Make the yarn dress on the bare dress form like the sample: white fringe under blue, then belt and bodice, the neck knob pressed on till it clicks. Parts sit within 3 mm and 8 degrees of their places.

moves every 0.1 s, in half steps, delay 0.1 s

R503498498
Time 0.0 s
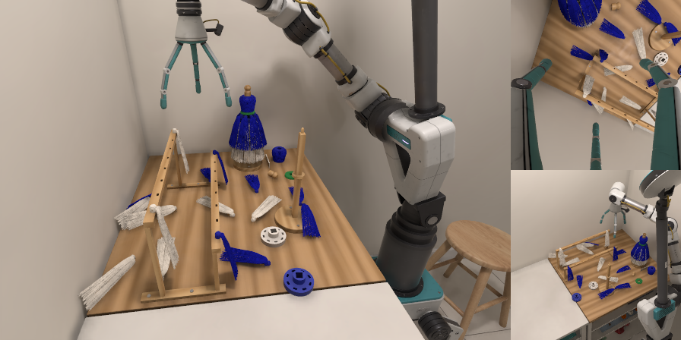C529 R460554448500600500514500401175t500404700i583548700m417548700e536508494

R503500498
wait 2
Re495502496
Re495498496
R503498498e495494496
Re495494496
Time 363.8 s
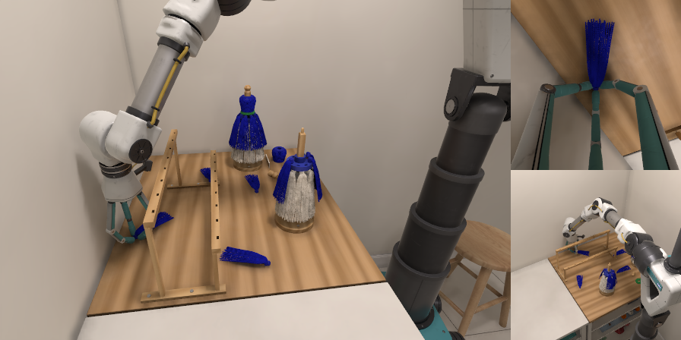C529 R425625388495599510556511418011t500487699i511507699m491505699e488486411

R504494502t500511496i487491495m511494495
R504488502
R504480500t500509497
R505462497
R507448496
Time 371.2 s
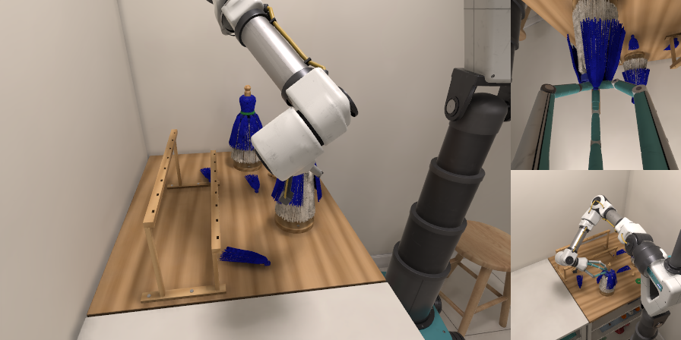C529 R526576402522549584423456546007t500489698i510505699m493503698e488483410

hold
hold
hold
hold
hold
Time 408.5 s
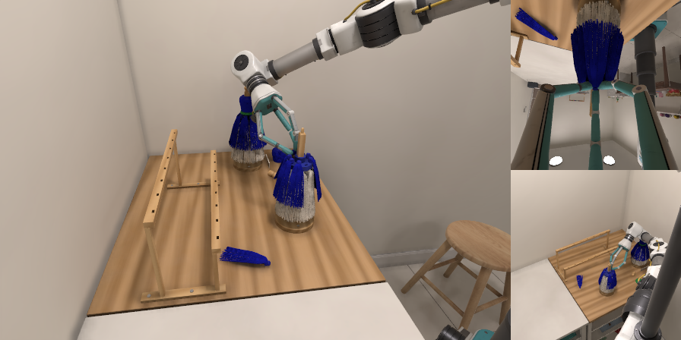C529 R525577414542554427590463524007t500488698i509504698m492504697e579505451

hold
hold
hold
hold
hold
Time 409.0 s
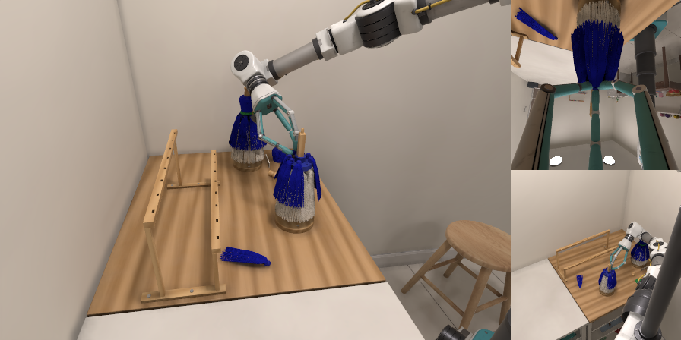C529 R525577414542554427590463524007t500488698i509504698m492504697e579505451

hold
hold
hold
hold
hold
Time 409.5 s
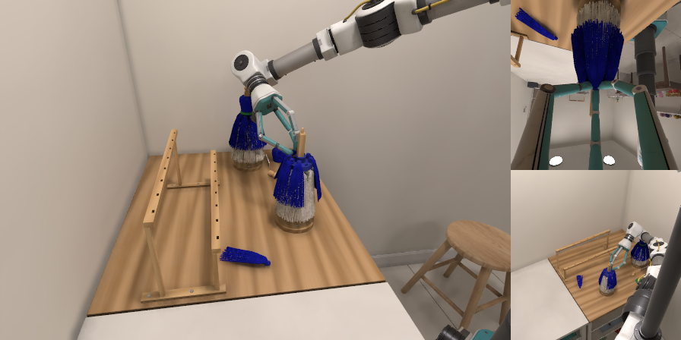C529 R525577414542554427590463524007t500488698i509504698m492504697e579505451

hold
hold
hold
hold
Rt501509497m505498498
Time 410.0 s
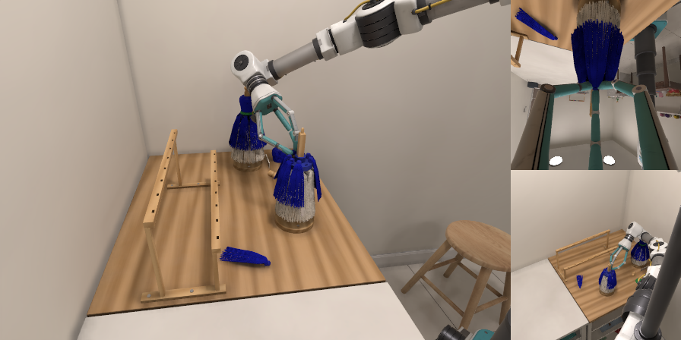C529 R525577414542554427590463524007t500488698i509504698m492504697e579505451

hold
hold
hold
hold
hold
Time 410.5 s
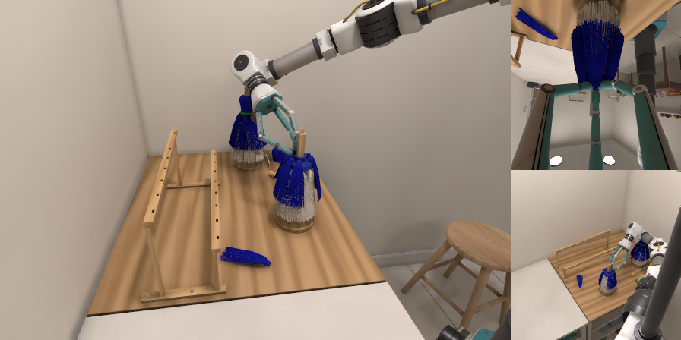C529 R525577414542554427590463524007t500489698i509505698m492504697e579505451

hold
hold
hold
hold
hold
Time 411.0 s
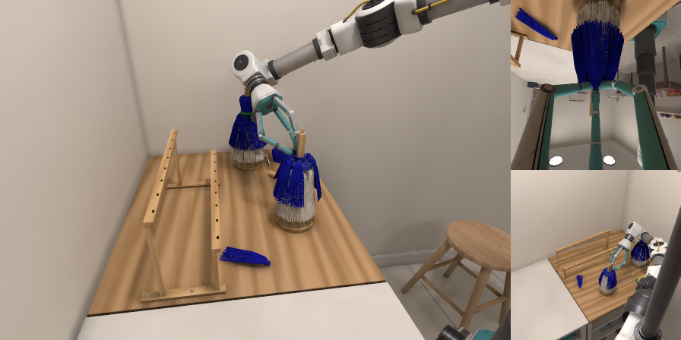C529 R525577414542554427590463524007t500489698i509505698m492504697e579505451

hold
Rt501510497m504497499
hold
hold
hold
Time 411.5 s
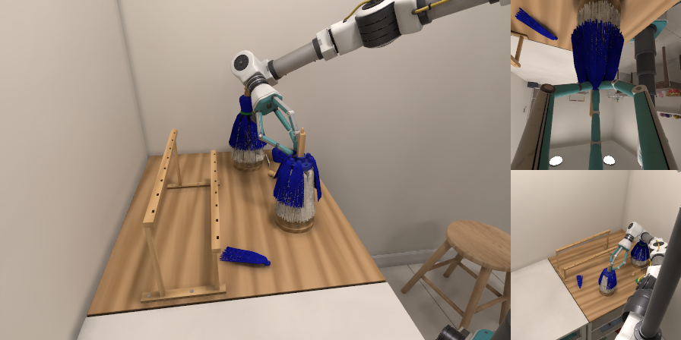C529 R525577414542554427590463524007t500489698i509505698m492504698e579505451

hold
R509498500
R509500500
Rt501509497i491489495
R508500498t501507498i493492497m503497499
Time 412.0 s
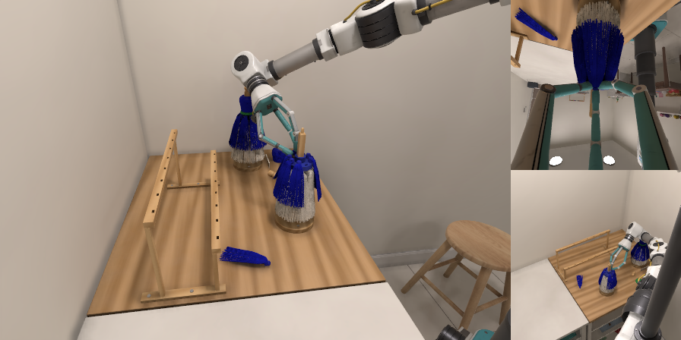C529 R525577415542554427590463524007t500489698i509505698m492504698e579506451

R508496498t500502499i498497499m501499499
R509494500t500499500i501500500m499500500
R506490503t500499500i501501500m499501500
R502488508t500498500i501501500m498501500
R496480518t500498500i502501500m498502500
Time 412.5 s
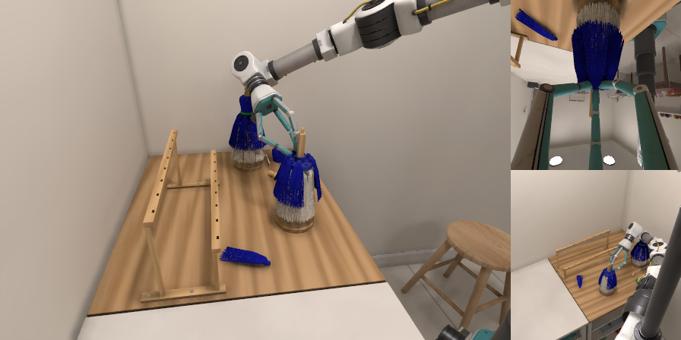C529 R524577415542554427590463524011t500487699i511506699m491505698e579506451

R493474525m498501500
R488472523502498503500i501500499
R485476513504498507500i502501500m497502501
R476480502509494516500t500499501m497502501
R468486488515492522500t500498501i502501501m497502501
